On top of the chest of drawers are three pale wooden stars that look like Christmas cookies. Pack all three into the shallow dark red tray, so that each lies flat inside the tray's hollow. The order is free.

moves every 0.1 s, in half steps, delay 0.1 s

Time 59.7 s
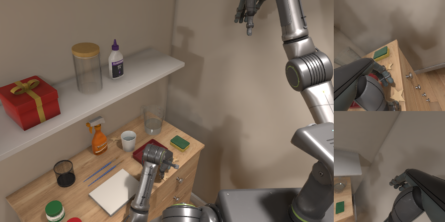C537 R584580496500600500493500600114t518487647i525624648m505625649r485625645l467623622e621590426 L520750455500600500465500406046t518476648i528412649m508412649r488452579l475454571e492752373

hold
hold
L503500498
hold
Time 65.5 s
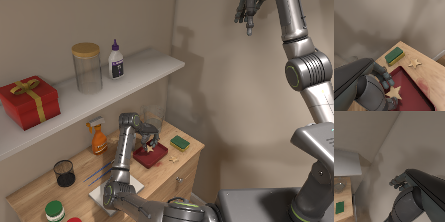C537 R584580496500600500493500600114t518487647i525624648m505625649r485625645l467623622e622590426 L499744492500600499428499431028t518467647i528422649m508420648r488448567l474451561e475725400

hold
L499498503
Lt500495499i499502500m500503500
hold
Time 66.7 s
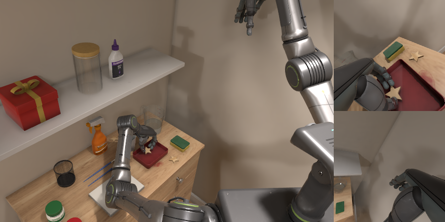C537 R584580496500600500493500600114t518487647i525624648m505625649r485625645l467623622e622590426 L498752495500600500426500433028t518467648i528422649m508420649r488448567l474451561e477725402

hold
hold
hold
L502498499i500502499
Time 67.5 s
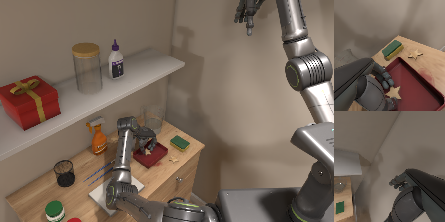C537 R584580496500600500493500600114t518487647i525624648m505625649r485625645l467623622e622590426 L498754495500600500426500433030t518468647i528420649m508419649r488450570l474452563e477726401

Ll500501503
Lr500500503l500500502
hold
L503496498l501500502
L503490498l501500502
L503480498
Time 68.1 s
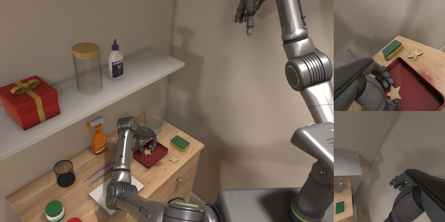C537 R584580496500600500493500600114t518487647i525624648m505625649r485625645l467623622e622590426 L498754495500600500426500433039t518473648i528416650m508416649r488452578l474453570e477726401

L505462497
L511444495500496500500
L536434489500490500500
L565434482500486500500
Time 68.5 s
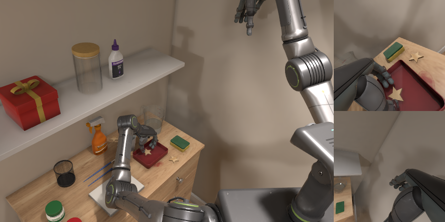C537 R584580496500600500493500600114t518487647i525624648m505625649r485625645l467623622e622590426 L498750495500600500426500433039t518473648i528416650m508416649r488452579l475453571e477725402

L592450473500482500500
L609468470500480500500
L617486467500480500500
L617500467500480500500
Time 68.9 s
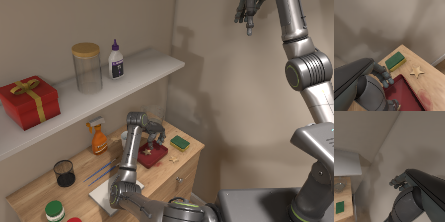C537 R584580496500600500493500600114t518487647i525624648m505625649r485625645l467623622e622590426 L510741492500600500432500426039t518473648i528416650m508416649r488452579l475453571e482728402

L606508469500482500500
L592514473500484500500
L571516480499488498500
L552514485499492498500
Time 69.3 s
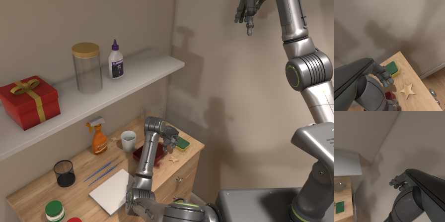C537 R584580496500600500493500600114t518487647i525624648m505625649r485625645l467623622e621590426 L529743486500600500441500419039t518473648i528416650m508416649r488452579l475453571e500738400

L530510490
L516504495500498500500
L505500497
hold
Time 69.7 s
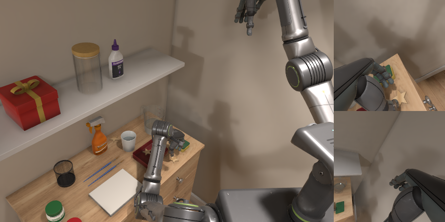C537 R584580496500600500493500600114t518487647i525624648m505625649r485625645l467623622e621590426 L534744485500600500444500417039t518473648i528416650m508416649r488452579l475453571e504740400

hold
L503518498t500501500i500499500m500499500
L503538498t500503500i500497500m500496500
L503554498
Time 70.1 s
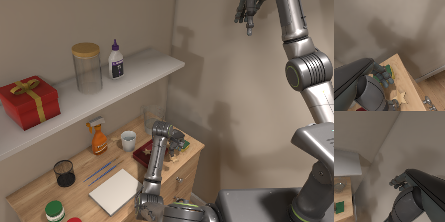C537 R584580495500600500493500600114t518487647i525624648m505625649r485625645l467623622e621590426 L534746485500600500444500417040t518473648i528415650m508415649r488452579l475453571e504740399

L502554499
L501544497
L501530497
hold
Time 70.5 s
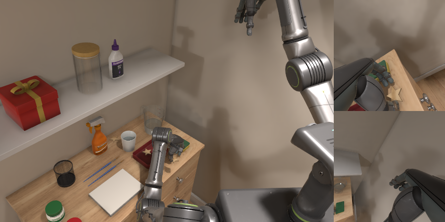C537 R584580496500600500493500600114t518487647i525624648m505625649r485625645l467623622e621590426 L534754485500600500444500417045t518476648i528413650m508412649r488452579l475453571e506744395

hold
hold
hold
Lt500497500i500503500m500502500
Lt500493500i500506500m500506500
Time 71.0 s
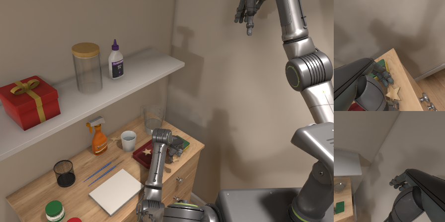C537 R584580496500600500493500600114t518487647i525624648m505625649r485625645l467623622e621590426 L534756485500600500444500417045t518475648i528413650m508412649r488452579l475453571e507744394

Lt500490500i500509500m500509500
Lt500489500i500510500m500511500
Lt500501500m500501500
Li500507500m500499499
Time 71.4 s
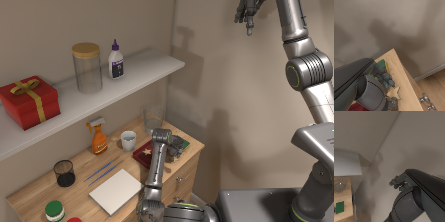C537 R584580495500600500493500600114t518487647i525624648m505625649r485625645l467623622e621590426 L534755485500600500444500417027t517466649i528423650m508420650r488452579l475453571e507744394

Lt501496499i500503499m500504498
Lt501489498i499503498m500507498r500500497l500500498
Lt502484497i499505498m500509498l501500497
Lr500500496
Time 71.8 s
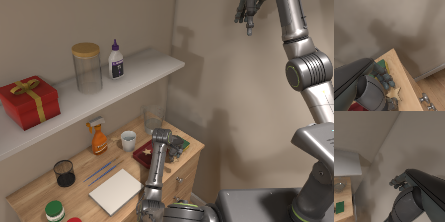C537 R584580495500600500493500600114t518487647i525624648m505625649r485625645l467623622e621590426 L534755485500600500444500417027t517468648i528425649m508421649r488452577l474453570e507744395

Lr500500497l501499497
L502502499r500500497l501499497
Lr500500497l500499497
Lr500499497l500500497
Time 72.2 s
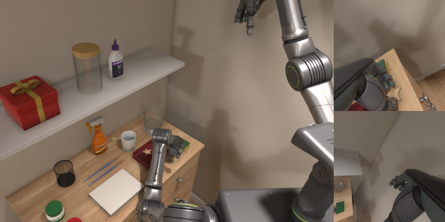C537 R584580495500600500493500600114t518487647i525624648m505625649r485625645l467623622e621590426 L534755485500600500444500417027t517468649i529425650m508422649r488452573l475452566e507744395

Lr500499497l500500497
hold
Lr500499497l500499498
hold
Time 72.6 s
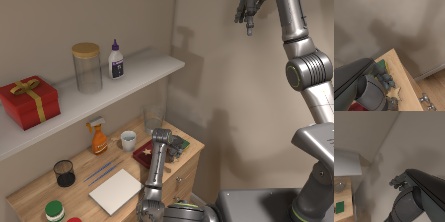C537 R584580495500600500493500600114t518487647i525624648m505625649r485625645l467623622e621590426 L534755485500600500444500417027t517468649i529425650m508422649r488451570l475452563e507744395

hold
L502492499r500499498l500499499
L501480497
L496456498498496501500
L485436495498492501500
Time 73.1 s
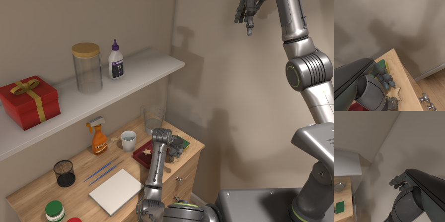C537 R584580496500600500493500600114t518487647i525624648m505625649r485625645l467623622e621590426 L534755485500600500444500417027t517467649i529425650m508421650r488450567l474450561e507744395

L453432490497480502500
L416444485495468503500
L388464482492460503500
L377480480491458504500
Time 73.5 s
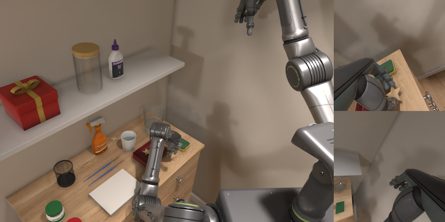C537 R584580496500600500493500600114t518487647i525624648m505625649r485625645l467623622e621590426 L528745484499600498452498413027t517467649i529425650m508421650r488450567l474450561e500740398

L382492479491460504500
L397498481493466504500
L421500485495472503500
L443500489497480502500
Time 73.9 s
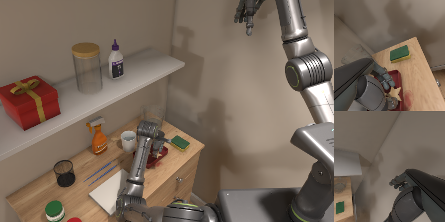C537 R584580496500600500493500600114t518487647i525624648m505625649r485625645l467623622e621590426 L508743481499600493472493404027t517467649i529425650m508421650r488450567l474450561e485737394

L467500493497488502500
hold
hold
hold
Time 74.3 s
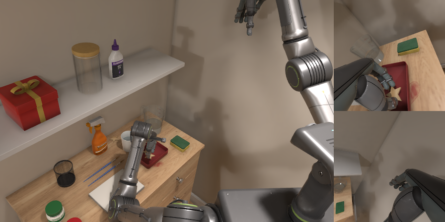C537 R584580496500600500493500600114t518487647i525624648m505625649r485625645l467623622e622590426 L501744480499600491481491402027t517467649i529425650m508421650r488450567l474450561e480735392

hold
L502514499
L501532502
L501546502
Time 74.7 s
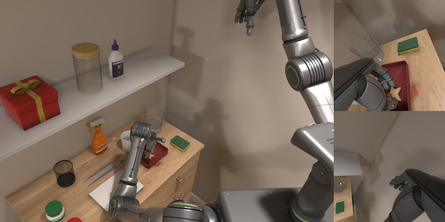C537 R584580496500600500493500600114t518487647i525624648m505625649r485625645l467623622e621590426 L501745480499600491481491402027t517467649i529425650m508421650r488450567l474450561e480736392

L501548502
L502538499
L502526499
hold
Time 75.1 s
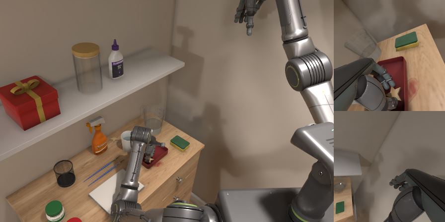C537 R584580496500600500493500600114t518487647i525624648m505625649r485625645l467623622e621590426 L500752480499600491481491402027t517467649i529425650m508421650r488450567l474450561e482739389

L502504499
hold
hold
Lr499499500
Lt501490497i499502498m499504498r500500502l501501502
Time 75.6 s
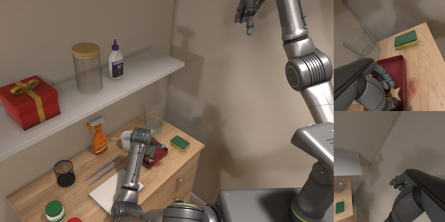C537 R584580495500600500493500600114t518487647i525624648m505625649r485625645l467623622e621590426 L500754480499600491481491402027t517467649i529425650m508421650r488450567l474450561e483740388

Lt501499499i499496499m500499499r500502507l501501504
Lt501504500i500492500m500495500r500502506l501504507
Lt500506500i500492501m500495500r500502508l501502507
Li500495500l500501505
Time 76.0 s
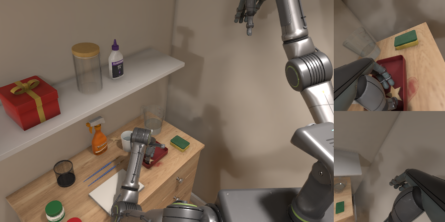C537 R584580496500600500493500600114t518487647i525624648m505625649r485625645l467623622e621590426 L500754480499600491481491402032t518469648i528419649m508418649r488452573l475453566e483740388

Ll500500503
Lr500500502
hold
L502490496
L503480498
L503460501501498502500
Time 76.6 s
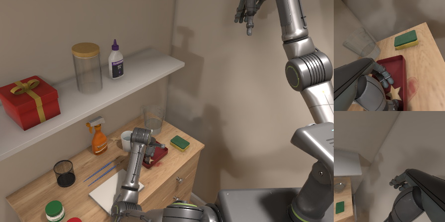C537 R584580496500600500493500600114t518487647i525624648m505625649r485625645l467623622e621590426 L500754480499600491481491402039t518473648i528416649m507416649r488452579l474454571e483740388

L502442506503494501500
L501428523504482502500
L501422542507470503500
L501430557508460502500
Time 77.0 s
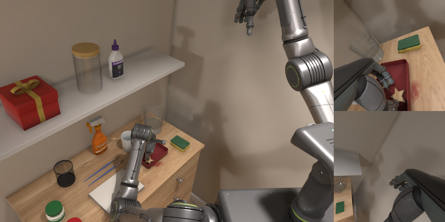C537 R584580495500600500493500600114t518487647i525624648m505625649r485625645l467623622e621590426 L500746481498600492485492402039t518473648i528416649m507416649r488452579l474454571e482737392

L497444562508456502500
L492464560508452502500
L489476560510452501500
L485486558509452499500
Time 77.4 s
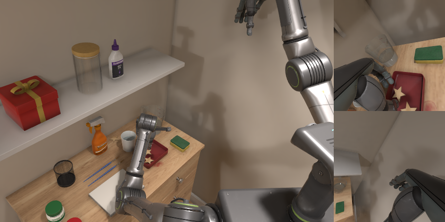C537 R584580496500600500493500600114t518487647i525624648m505625649r485625645l467623622e621590426 L500737491499600496508496400039t518473648i528416649m507416649r488452579l474454571e487732401

L482490557509452499500
L479492556507452500500
L478492557507450500500
L474492555504450499500
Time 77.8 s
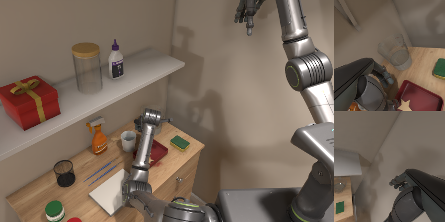C537 R584580495500600500493500600114t518487647i525624648m505625649r485625645l467623622e621590426 L497735501501600500534500406039t518473648i528416649m507416649r488452579l474454571e492729407

L473494553503450501500
L471494550501450502500
L468496550499450503500
L463496546498452504500
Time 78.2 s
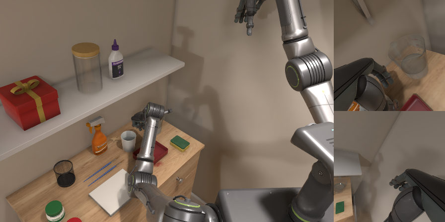C537 R584580496500600500493500600114t518487647i525624648m505625649r485625645l467623622e621590426 L492734511501600502559500419039t518473648i528416649m507416649r488452579l474454571e497723414

L459498543496452505500
L455498537496452505500
L451498532498452504500
L450498523501454504500
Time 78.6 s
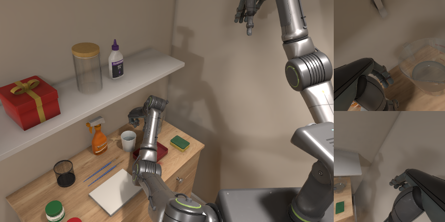C537 R584580496500600500493500600114t518487647i525624648m505625649r485625645l467623622e621590426 L485734518500600500578500438039t518473648i528416649m507416649r488452579l474454571e501714422

L452500517501460504500
L461500509503470505500
L470500505502478503500
hold
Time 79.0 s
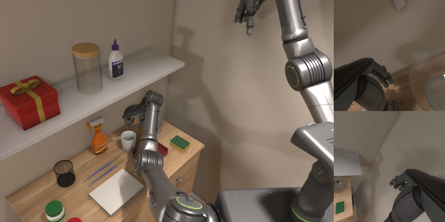C537 R584580496500600500493500600114t518487647i525624648m505625649r485625645l467623622e621590426 L477735522499600499591501458039t518473648i528416649m507416649r488452579l474454571e502706427

L493498500
L499498498501498502500
hold
hold
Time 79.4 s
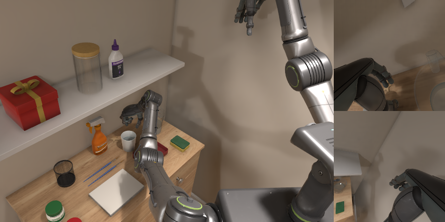C537 R584580496500600500493500600114t518487647i525624648m505625649r485625645l467623622e621590426 L475735522498600500593502463039t518473648i528416649m507416649r488452579l474454571e502704428

hold
L496498498500496500500t500496500i500502500m500504500
L490500499501492502500t500494500i500504500m500505500
L480504499501486502500m500505500
L473508499504482502500t500495500i500504500m500505500
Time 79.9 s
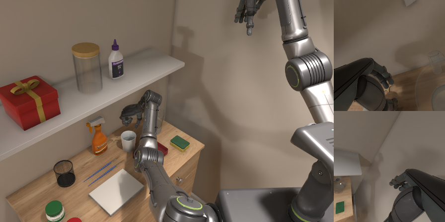C537 R584580496500600500493500600114t518487647i525624648m505625649r485625645l467623622e621590426 L474735523497600500594502465032t518468648i528419649m507420649r488452579l474454571e502704429

L463514498507478503500t500496500i500504500m500505500
L457522497508474505500t500496500i500504500m500505500
L455528496508474505500t500496500i500504500m500506500
L456532495508474505500t500496500i500504500m500506500
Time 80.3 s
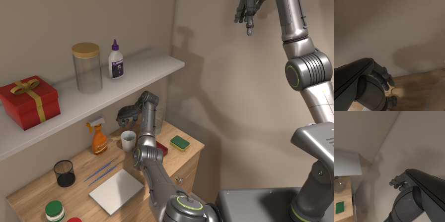C537 R584580496500600500493500600114t518487647i525624648m505625649r485625645l467623622e621590426 L467738523496600502597505478021t518463648i528424649m507426649r488452579l474454571e501702429

L458534494508476505500t500495500i500504500m500506500
L459538491510478505500t500495500i500504500m500504500
L460540490510480505500t500495500i500504500
L462542489509482506500i500504500
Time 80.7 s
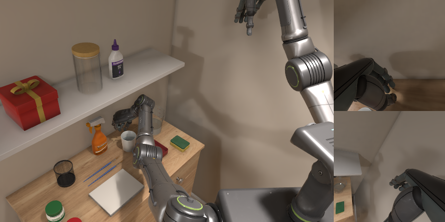C537 R584580496500600500493500600114t518487647i525624648m505625649r485625645l467623622e621590426 L460745523493600506599507491009t518458648i528429649m507433649r488452579l474454571e500700430

L469538489508486505500i500504500
L477532491507488503500t500496499i500501500m500502499r500500499
L485522491t500499500i500502500m500501500r500499500
L491514494504496502500r500500501
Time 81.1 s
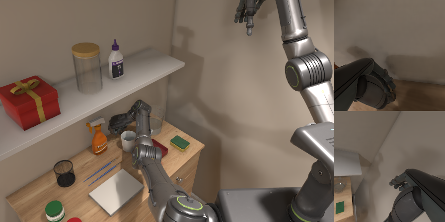C537 R584580496500600500493500600114t518487647i525624648m505625649r485625645l467623622e621590426 L455752522491599510600510500003t518454648i528432649m507434649r488452578l474454571e499700430

Lt500502500m500499500r500500501
Lt500501500
hold
hold
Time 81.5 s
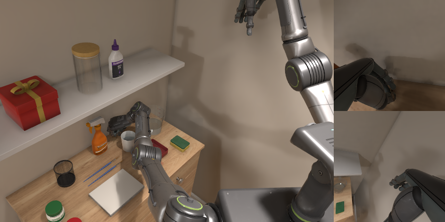C537 R584580496500600500493500600114t518487647i525624648m505625649r485625645l467623622e621590426 L453753522490599511599510501004t518455648i528434649m507433649r488452579l474454571e499700430

hold
hold
L505494492
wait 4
L501498494
L501500494
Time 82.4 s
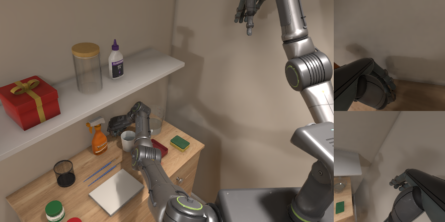C537 R584580496500600500493500600114t518487647i525624648m505625649r485625645l467623622e621590426 L454753522490599511599510501004t518455648i528434649m507433649r488452579l474454571e499701429

L501504494
L502506496
L504508495
L504506495
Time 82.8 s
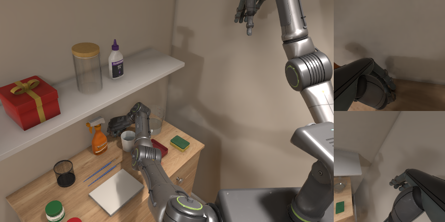C537 R584580496500600500493500600114t518487647i525624648m505625649r485625645l467623622e621590426 L453754522490599511599510501004t518455648i528434649m507433649r488452579l474454571e499701429

L504506495
L504506495
L504496495
hold
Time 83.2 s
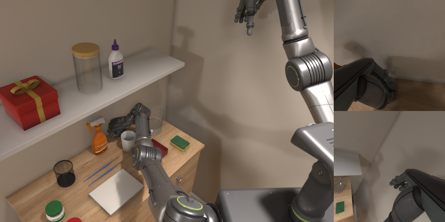C537 R584580495500600500493500600114t518487647i525624648m505625649r485625645l467623622e621590426 L454755522489599511599511501004t518455648i528434649m507434648r488452579l474454571e500701429

hold
L501496494
Lm501500501
hold
hold
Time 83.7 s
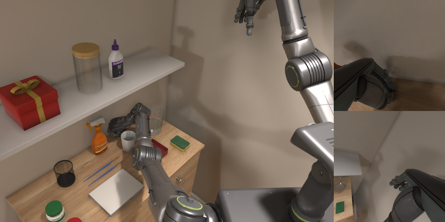C537 R584580496500600500493500600114t518487647i525624648m505625649r485625645l467623622e621590426 L454755522490599511599510501004t518455648i528434649m507434649r488452579l474454571e499701429

L505498497
L506498498500502500500
L513496501500506500500
L517496504501510497500m499499500
L520498506501512497500
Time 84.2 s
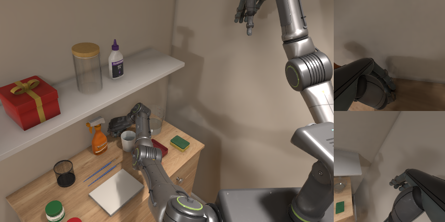C537 R584580496500600500493500600114t518487647i525624648m505625649r485625645l467623622e621590426 L454755522490599510599510499004t518455648i528434649m508434649r488452579l474454571e500701429

L522498507502514496500
L522498507501514497500
L522496507501516497500
L520498506501514497500
